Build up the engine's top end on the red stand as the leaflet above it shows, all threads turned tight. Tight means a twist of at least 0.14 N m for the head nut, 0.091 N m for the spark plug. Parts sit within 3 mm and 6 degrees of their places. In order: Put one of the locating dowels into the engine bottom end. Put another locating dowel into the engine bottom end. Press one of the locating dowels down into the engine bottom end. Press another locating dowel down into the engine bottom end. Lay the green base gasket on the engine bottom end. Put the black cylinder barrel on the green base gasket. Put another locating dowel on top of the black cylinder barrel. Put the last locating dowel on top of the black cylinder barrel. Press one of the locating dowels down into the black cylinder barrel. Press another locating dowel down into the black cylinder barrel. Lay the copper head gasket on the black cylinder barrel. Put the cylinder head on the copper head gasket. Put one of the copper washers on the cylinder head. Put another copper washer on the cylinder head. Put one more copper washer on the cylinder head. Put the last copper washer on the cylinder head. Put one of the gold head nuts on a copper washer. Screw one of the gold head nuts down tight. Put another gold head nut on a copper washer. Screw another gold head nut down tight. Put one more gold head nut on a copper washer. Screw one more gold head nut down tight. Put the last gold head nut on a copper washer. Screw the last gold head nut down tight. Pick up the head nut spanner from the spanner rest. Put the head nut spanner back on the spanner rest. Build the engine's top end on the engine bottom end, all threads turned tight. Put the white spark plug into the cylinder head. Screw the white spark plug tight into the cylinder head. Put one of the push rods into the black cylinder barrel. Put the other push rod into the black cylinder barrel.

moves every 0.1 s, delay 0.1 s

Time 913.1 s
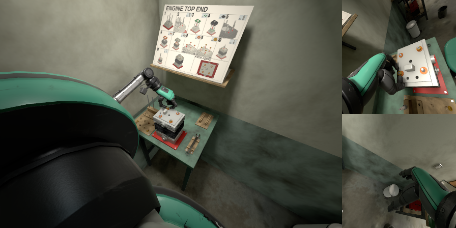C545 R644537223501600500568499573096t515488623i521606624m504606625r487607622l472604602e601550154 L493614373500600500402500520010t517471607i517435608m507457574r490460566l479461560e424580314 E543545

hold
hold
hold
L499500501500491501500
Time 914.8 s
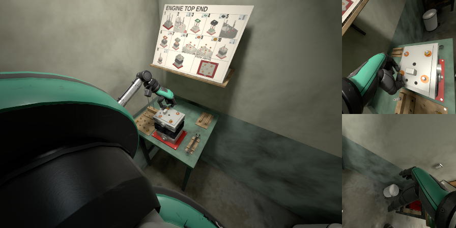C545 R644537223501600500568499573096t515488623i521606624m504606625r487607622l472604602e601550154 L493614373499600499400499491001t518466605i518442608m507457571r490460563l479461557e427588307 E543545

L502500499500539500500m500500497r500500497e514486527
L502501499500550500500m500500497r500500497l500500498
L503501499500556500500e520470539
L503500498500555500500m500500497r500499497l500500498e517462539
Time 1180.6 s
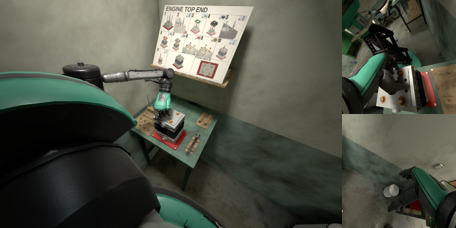C545 R644537223501600500568499573096t515488623i521606624m504606625r487607622l472604602e601550154 L484614357499600499524501597010t517471606i517435608m506456568r490459559l478460553e429547334 E543545

L499500500500475499500r500501505l500500502
L499500500500464499500m500499502r500500502
L499499501500457500500i500501499m500500501r500500502l500500502
L500499501500455500500
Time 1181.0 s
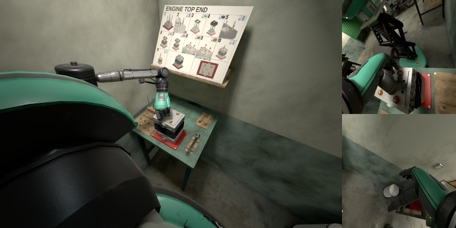C545 R644537223501600500568499573096t515488623i521606624m504606625r487607622l472604602e601550154 L483614357500600499492501600010t517471606i517435608m506456573r490460565l478461557e424545332 E543545

L500500500500455499500l500500502
L500500500500455499500
L499499500500459499500l501500501
L500499500500468499500
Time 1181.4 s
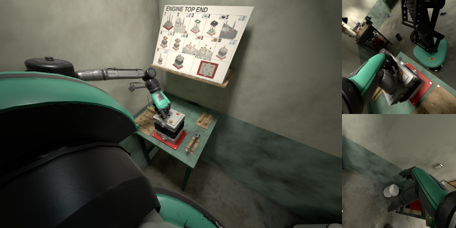C545 R644537223501600500568499573096t515488623i521606624m504606625r487607622l472604602e601550154 L484615357499600500435500576010t517471606i518435608m506457574r490460566l478461559e414539325 E543545

L500499500500479499500t500495500i501505500
hold
Li500505500
L500500500500500500500t500498500i500505500
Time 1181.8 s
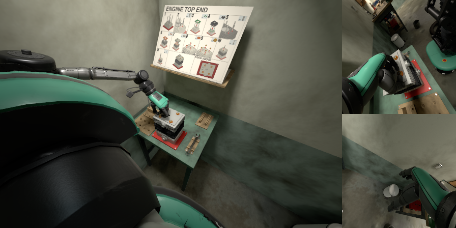C545 R644537223501600500568499573096t515488623i521606624m504606625r487607622l472604602e601550154 L484614357500600499414500551004t517467606i518439608m506457574r490460566l479461559e409534321 E543545

Lt500503500i500505500
Lt500502499i500501499
Lt500499499i500502498m500500499r500500498l500500499
Lt501495498i501504497m500500497r500500497l500500497
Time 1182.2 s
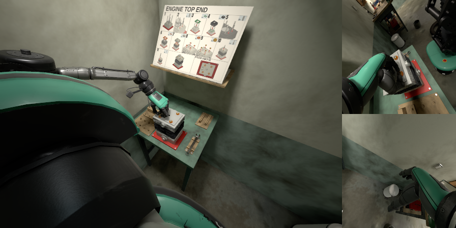C545 R644537223501600500568499573096t515488623i521606624m504606625r487607622l472604602e601550154 L484614357500600500414500551004t517468606i518442608m506457574r490460566l479461559e408534321 E543545

Li501505497m500500497r500500497
Lt500495498i501506497m500500497r500500497l501500497
L500500500500505500500i501507497m500500497r500500497
L500501500500514500500m500500497r500500497l501499498
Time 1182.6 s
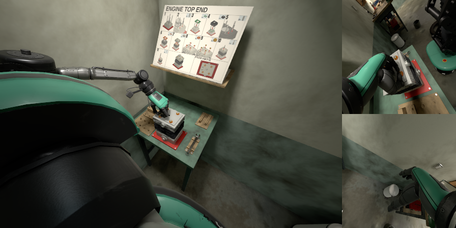C545 R644537223501600500568499573096t515488623i521606624m504606625r487607622l472604602e601550154 L484614357500600500414500551002t518466606i518442608m507457570r490460562l479460556e409534321 E543545

L500501500500525500500m500500497r500500497l500500498
L500501500500535500500m500500497l500500498
L500501500500542500500m500500497r500499497l500500498
L500501500500545500500e528518519
